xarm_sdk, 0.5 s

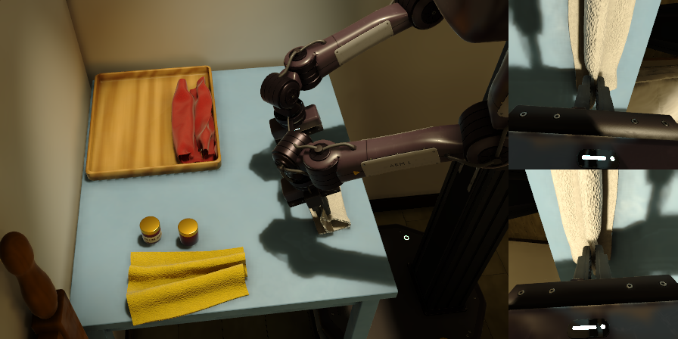R 307 -99 42, -36 0 -93, 93 0 -36, 6. L 308 78 42, -36 0 -93, -93 0 36, 7. Base. Camera 547 810 1039, -8 -65 -75, -99 12 0
right.set_servo_cartesian([307.2, -99.5, 42.2, -159.1, -0.1, 89.9])
right.set_gripper_position(44)
left.set_servo_cartesian([307.6, 78.3, 42.2, 159.0, -0.1, -90.2])
left.set_gripper_position(57)
base.move(0.0, 0.0, 0.0)

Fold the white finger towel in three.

right.set_servo_cartesian([304.1, -99.8, 32.4, -158.2, -0.1, 89.9])
right.set_gripper_position(50)
left.set_servo_cartesian([304.6, 78.6, 32.4, 158.2, 0.0, -90.2])
left.set_gripper_position(49)
base.move(-0.1, 0.1, 0.0)
